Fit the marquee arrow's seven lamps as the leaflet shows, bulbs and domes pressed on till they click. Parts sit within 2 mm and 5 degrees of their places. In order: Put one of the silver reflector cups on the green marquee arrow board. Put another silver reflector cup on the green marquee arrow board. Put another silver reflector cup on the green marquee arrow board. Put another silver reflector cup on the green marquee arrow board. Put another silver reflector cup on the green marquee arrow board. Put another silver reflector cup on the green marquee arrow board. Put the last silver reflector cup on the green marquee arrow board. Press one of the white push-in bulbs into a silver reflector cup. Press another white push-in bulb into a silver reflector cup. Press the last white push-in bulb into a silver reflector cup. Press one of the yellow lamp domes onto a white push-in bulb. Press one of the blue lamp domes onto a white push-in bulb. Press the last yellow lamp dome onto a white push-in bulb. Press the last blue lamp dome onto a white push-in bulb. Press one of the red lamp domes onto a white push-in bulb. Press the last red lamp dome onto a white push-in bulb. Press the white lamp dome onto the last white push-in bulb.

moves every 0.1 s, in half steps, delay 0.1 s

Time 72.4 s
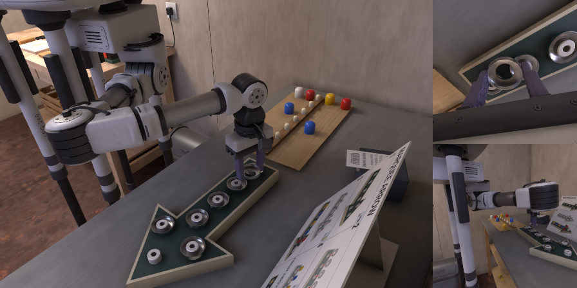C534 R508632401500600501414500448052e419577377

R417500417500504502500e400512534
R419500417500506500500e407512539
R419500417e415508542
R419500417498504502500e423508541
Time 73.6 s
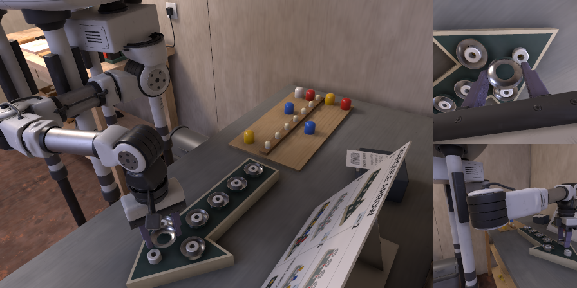C534 R459633354500600501410500456052e381581399

R486504486
hold
hold
hold
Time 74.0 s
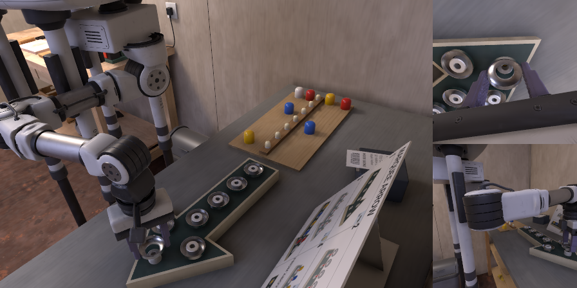C534 R457633352499600501410500457052e381581399

R502510502496500497500
R502518502494500497500
R500522502
R500518500
R500518500
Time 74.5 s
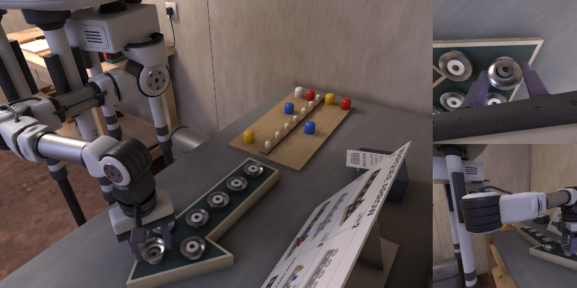C534 R457637352500600498410500457052e380583400

R500518500
R500516500
R500512500
hold
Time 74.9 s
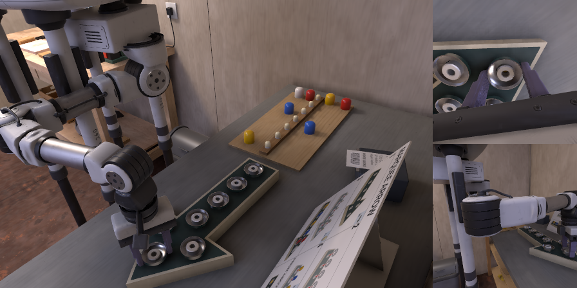C534 R457640352500600498410499457052e380584400

hold
hold
R500500500500500500512
hold
hold
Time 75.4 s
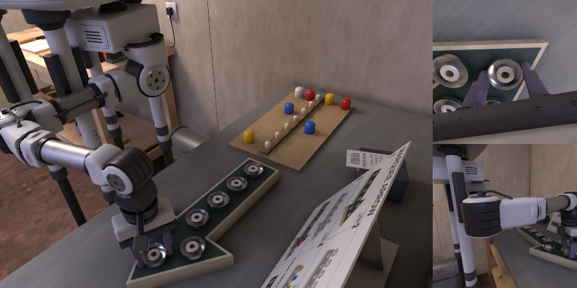C534 R457641352500600498410499457056e380585400

hold
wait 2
R502488500
R503468505
R512454516
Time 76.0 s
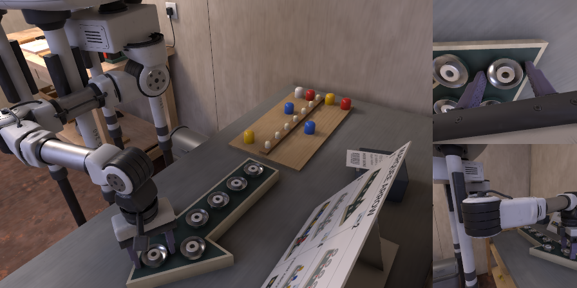C534 R457639352500600498410500457064e380583400

R523454534e505486495
R540462556
R555474579500498500500
R565486592
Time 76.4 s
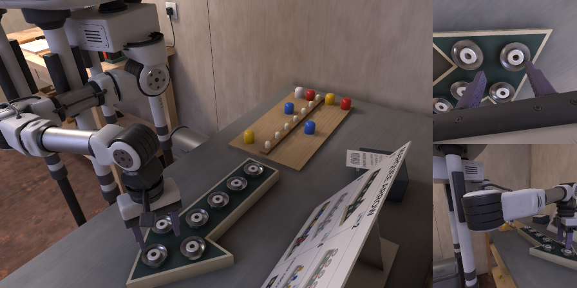C534 R465630363500600498410499456064e382580398

R569494597502498500500
R569498597
R569500597
R569500597
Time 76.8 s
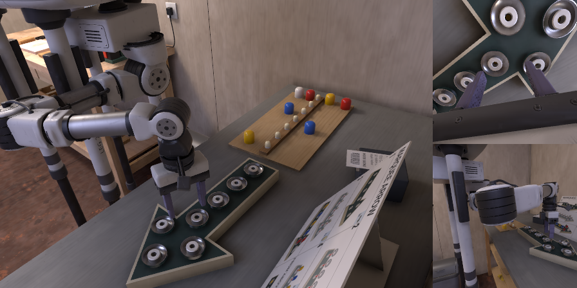C534 R479629382500600498410499455064e390578392

R569500597502498498500
R569502597
R569502597502498500500
R569500597
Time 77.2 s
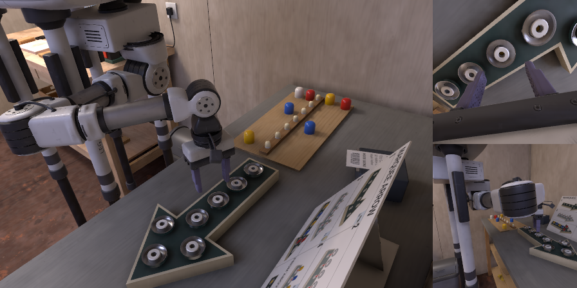C534 R492629399500600499411500455064e406575382

R571500597500498500500
R569500597
R569500597502498498500
R569500597502498498500
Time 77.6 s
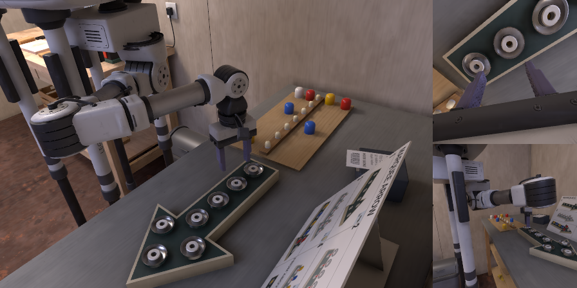C534 R507629418500600498411499454064e431572375

R569500597
R569500597500498500500
R571500597
R571500597502498500500
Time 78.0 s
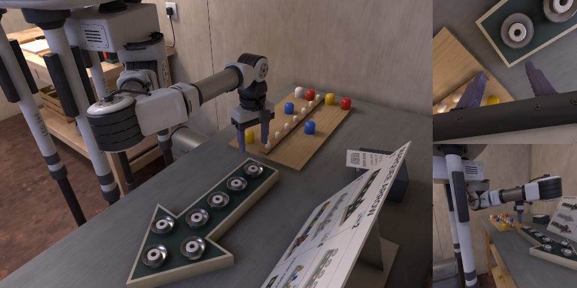C534 R521629438500600498412499453064e461569376

R569500597
R569500597
R569498597500498498500
R569498597e610506565
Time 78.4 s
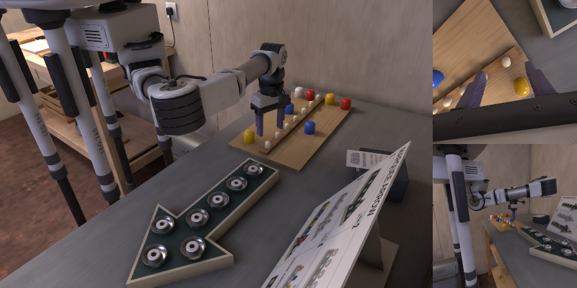C534 R536629457499600499412499452064e487567386

R569500595502498498500e601506571
R569500595e594506576
R571500595
R569500597500498500500
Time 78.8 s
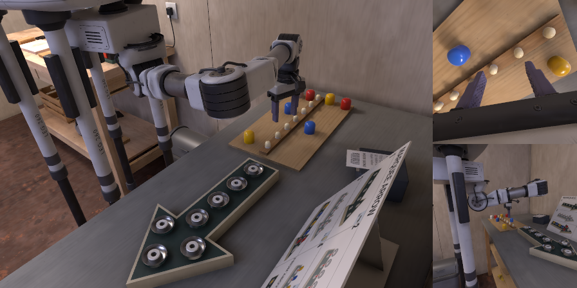C534 R551629476500600499413499451064e507568401

R571500597
R571500597
R571500597502498498500
R569500597
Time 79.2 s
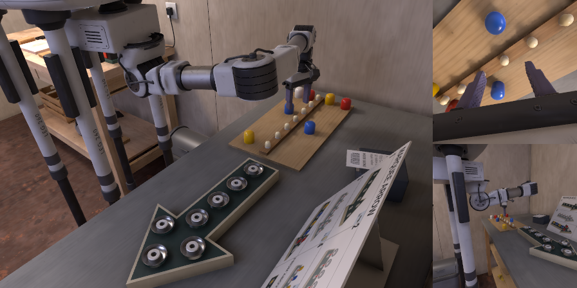C534 R565629496499600499413499451064e522569421

R571500595
R571502595500498498500
R571504595
R566512589
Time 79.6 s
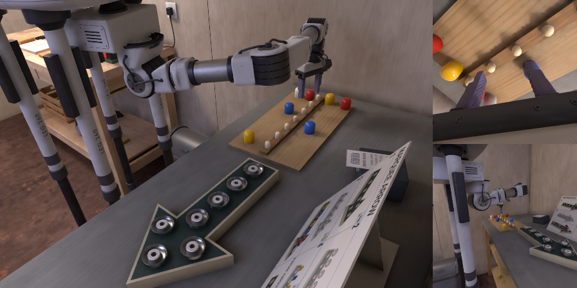C534 R580630515499600499414499449064e531570443

R558522575
R544532555500498498500
R528536532
R514532512
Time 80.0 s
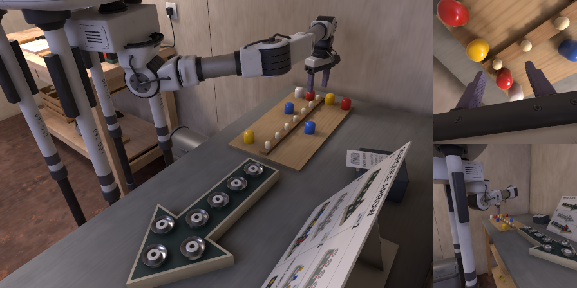C534 R590634529499600499414499449064e534575460

R506518501
hold
hold
hold
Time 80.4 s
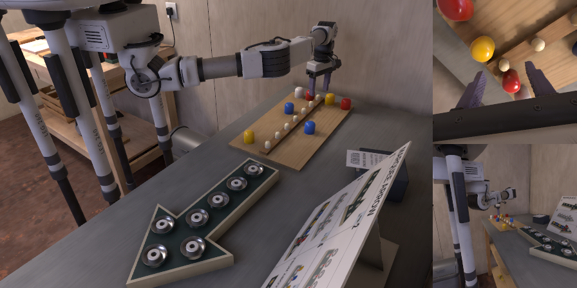C534 R591637530500600500414500449064e534576461

R500500500
R502508500500500500466
R502524500
R502534498
R502534500
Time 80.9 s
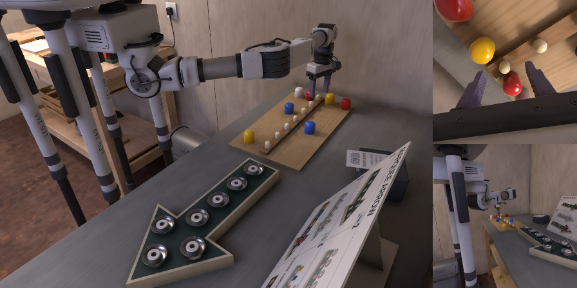C534 R592642530500600499414500449053e534578461

R502522500
R500510500
hold
hold
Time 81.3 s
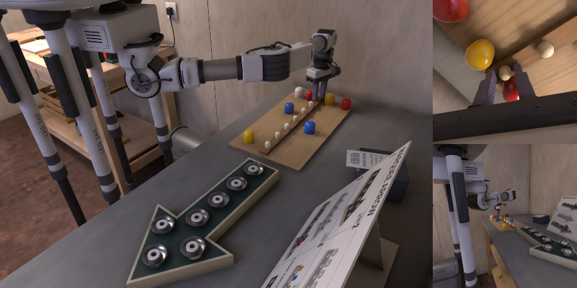C534 R592644530500600499414500449030e534579461

hold
hold
hold
R500500500500500500470
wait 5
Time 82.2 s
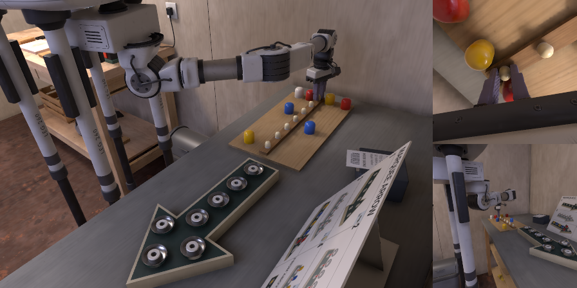C534 R592644530500600499414500449017e534579461

R500490500
R500470500
R498448498
R493432491
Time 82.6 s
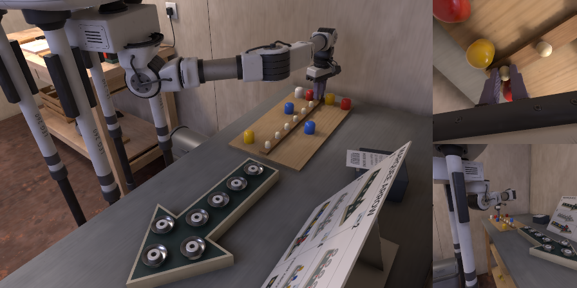C534 R592640530500600499414500449017e534576461

R485432478
R472440455
R457458433
R444472415
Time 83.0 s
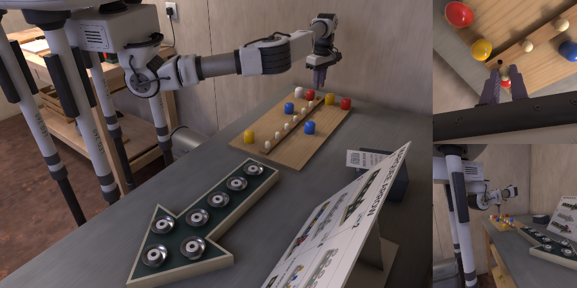C534 R586627522501600500414500448017e532569450

R437484404
R434494399
R432500397
R432502397
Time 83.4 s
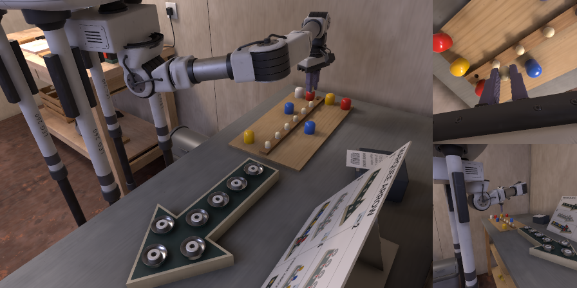C534 R575625505501600500414501449017e525567426

R434500397e443504395
R434500397e436504400
R434502397
R434502399
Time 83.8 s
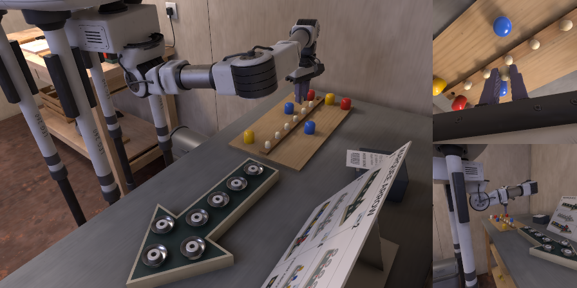C534 R561625485501600500414500449017e511567406

R434502399
R434502397
R434500397
R434500397
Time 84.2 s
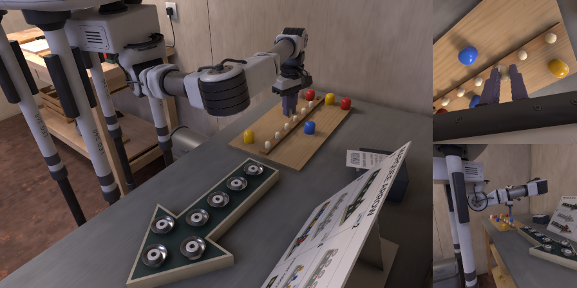C534 R547625465500600500414500449017e492567389

R434500399
R434500399
R434502399
R434502397
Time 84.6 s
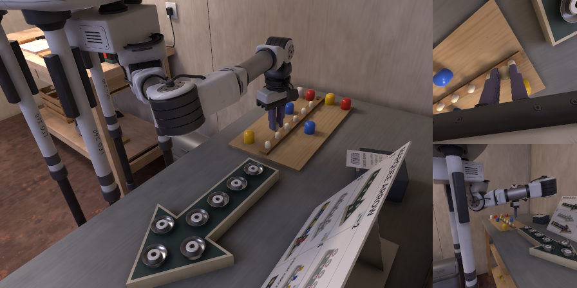C534 R533625445500600500414500449017e468569378

R438502402
R441504408
R449508422
R460510440
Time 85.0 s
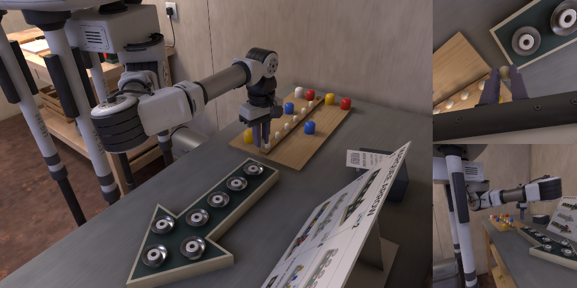C534 R520626426500600500414500449017e443572374

R475510462
R490506482
hold
hold
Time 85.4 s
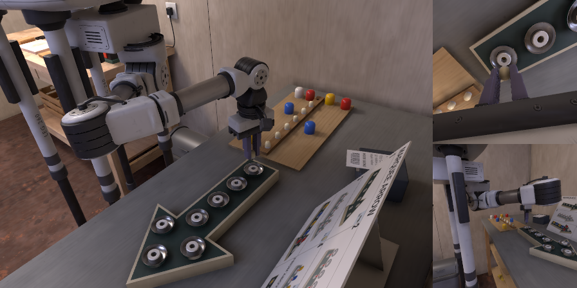C534 R515627419500600500414500448017e437573374

hold
R502512498
R505526495502500502500
R505532497
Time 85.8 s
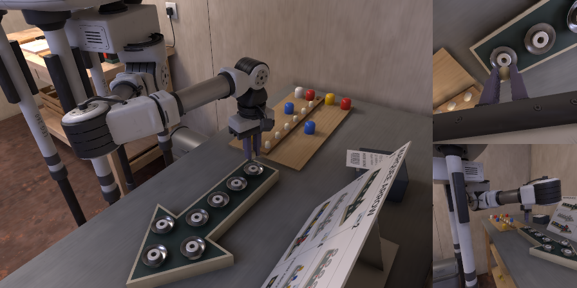C534 R516629418499600500414499449017e437574374

R502530498
R500522500
R500518500e496518497
R500516500
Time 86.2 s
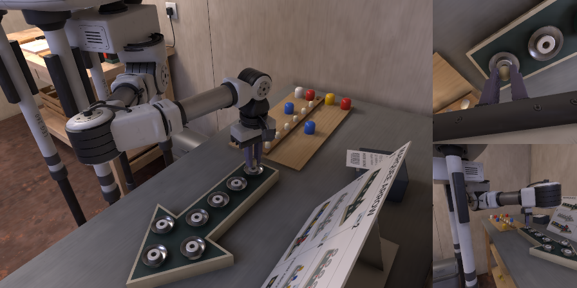C534 R516634418499600501414499449017e438577374

R500516500
R500518500
R500518498
R500520498
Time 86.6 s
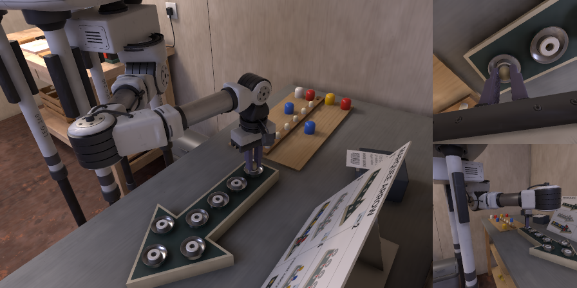C534 R516636418499600501414499449017e438579374

R500522498
hold
hold
R500512498
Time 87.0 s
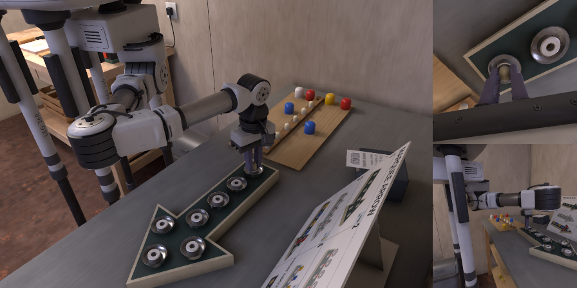C534 R516637418499600501414500449017e438579374

R500504498
R500498498
R500492498
hold
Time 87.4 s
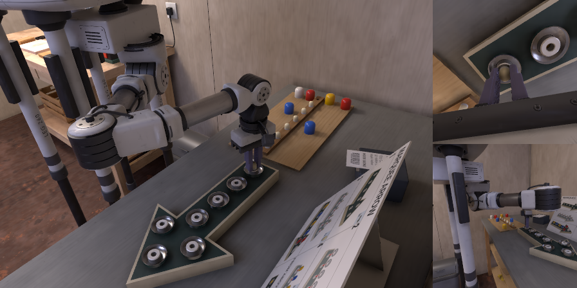C534 R516637418499600501414499449017e438579374

hold
hold
R500494500500500500513
hold
hold
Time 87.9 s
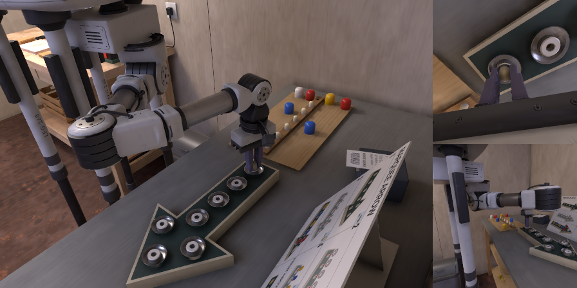C534 R516636418499600501414500449023e438578374

R498496500
R500498500
R500482500
R503462507
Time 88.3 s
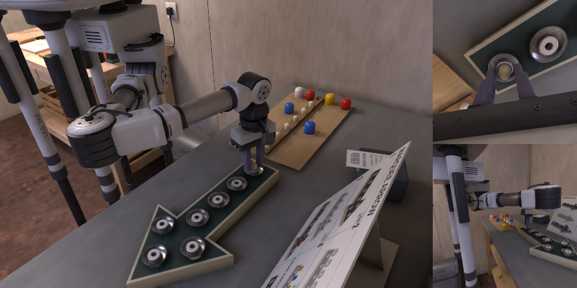C534 R516634418499600501414500449030e438577374

R513456522
R524460540
R541472565
R552480584
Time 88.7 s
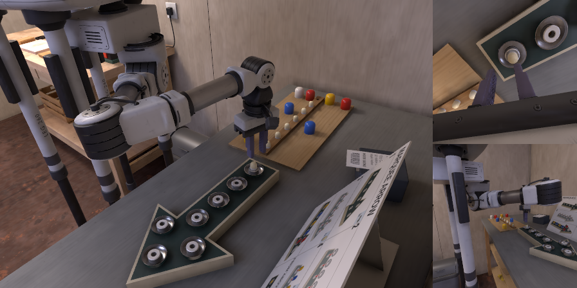C534 R521626426499600501414499449030e447572374

R560490598
R562496600
R560500600
R562500598498500498500
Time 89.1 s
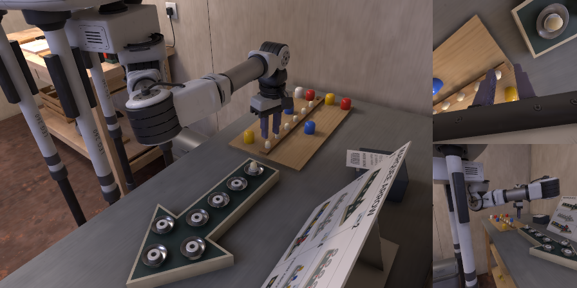C534 R534625445499600501414499449030e473568379

R562500598
R562500600
R560500600
R560500598
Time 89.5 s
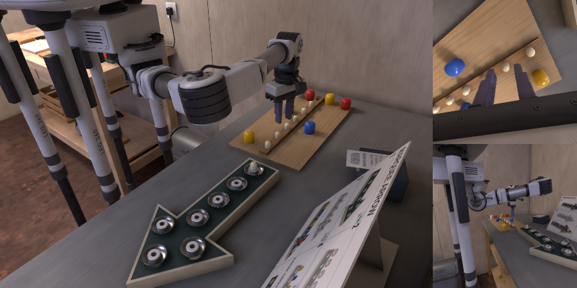C534 R547625465499600499414499449030e496566392

R562500598e590506578
R562500598
R562500598
R562500598
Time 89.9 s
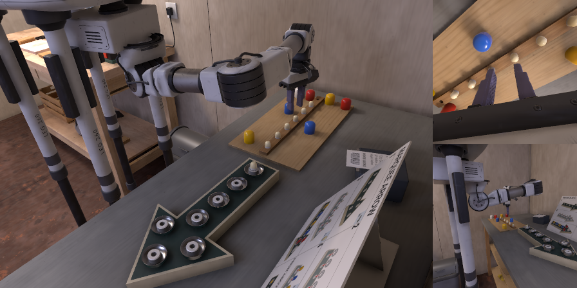C534 R560625485499600499414499449030e513567408

R562500600
R562502598
R561510596
R557518591
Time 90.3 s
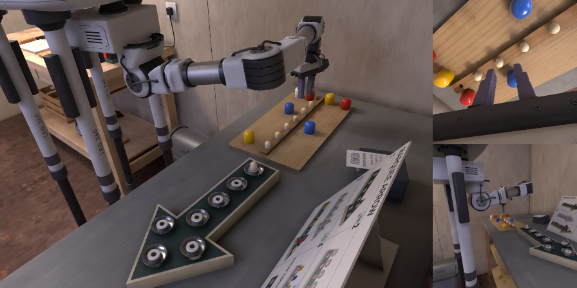C534 R573626505499600499414499449030e526568428

R547532576
R536544556500500498500
R524550532
R512546514
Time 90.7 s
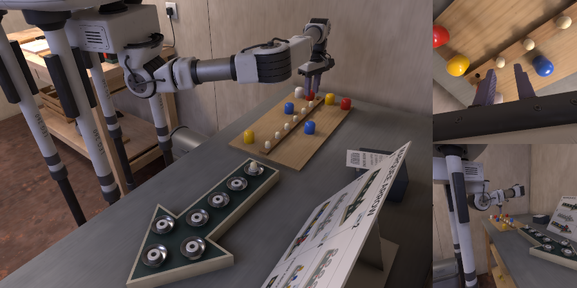C534 R581634517499600499414499449030e531572442

R504528503
R502510500
hold
hold
R500518498
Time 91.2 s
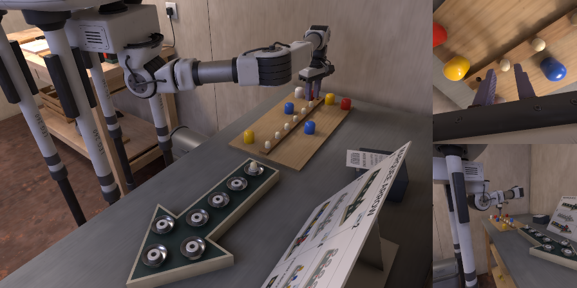C534 R581637517500600499414500449030e531574443

R500534498
R500538498
R500528500
R500516500
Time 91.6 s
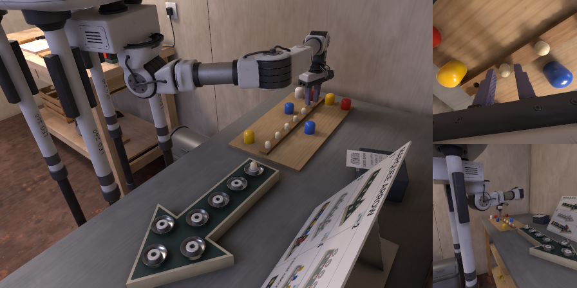C534 R582643517500600499414499449030e532577443

hold
hold
R500500500
hold
R500500500500500500470
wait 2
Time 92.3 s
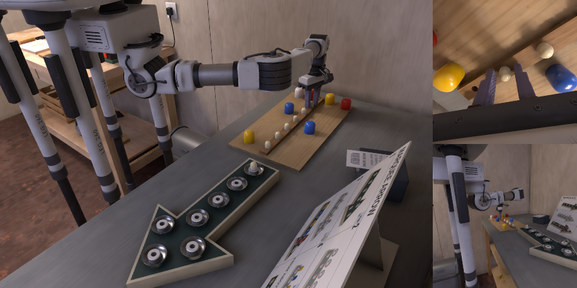C534 R582644517500600499414500449030e532578443

hold
hold
hold
R500488500
R500468500
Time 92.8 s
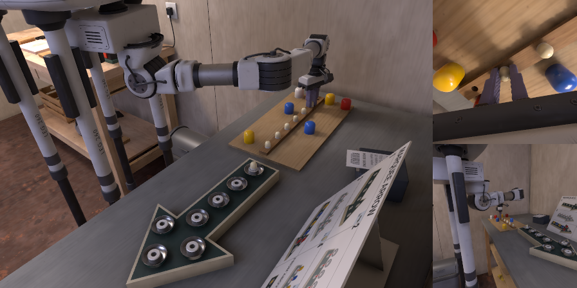C534 R581644517500600499414500449017e532577443

R498448498
R495434493
R487434480
R477442462
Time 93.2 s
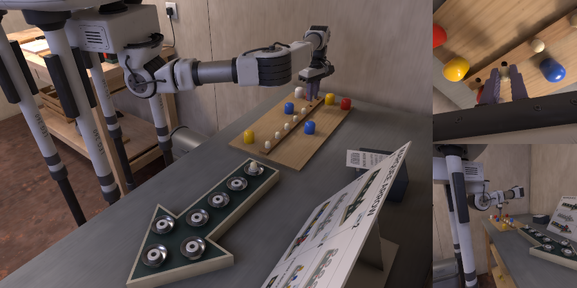C534 R580632516500600499414500449017e531571441

R462456442
R449470424
R440482410
R437492406
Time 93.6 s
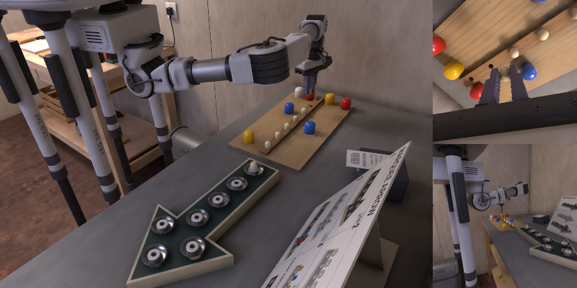C534 R571625502501600500414500449017e524567425

R437498404
R437502404
R439502404e432504409
R439502406e428506415
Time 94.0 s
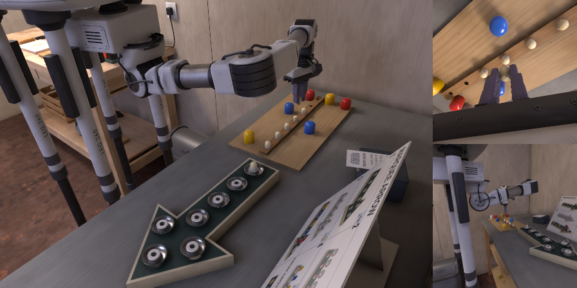C534 R559625485501600500414500449017e511566405

R437502406e421508418
R437500404
R437500404
R437502404
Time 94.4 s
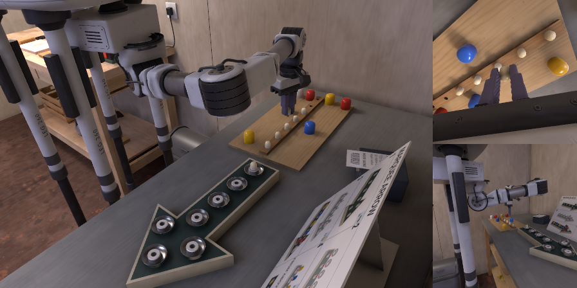C534 R546625466501600500414500449017e493567390

R437502406
R439500406
R439500406
R439500404
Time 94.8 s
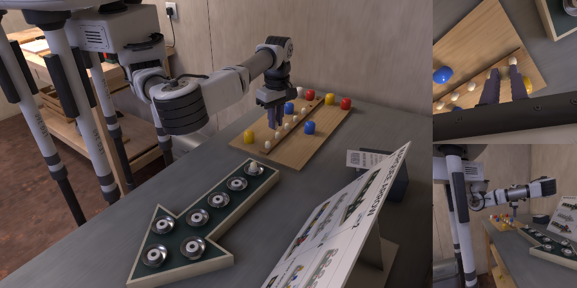C534 R533625447500600500414500449017e470569379

R439500404
R437500406
R437500406500500502500
R439500406
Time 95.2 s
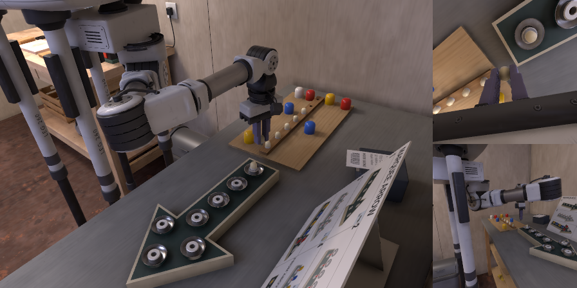C534 R520625428500600500414500449017e444571374

R441504408
R446506415
R454508429
R466508444
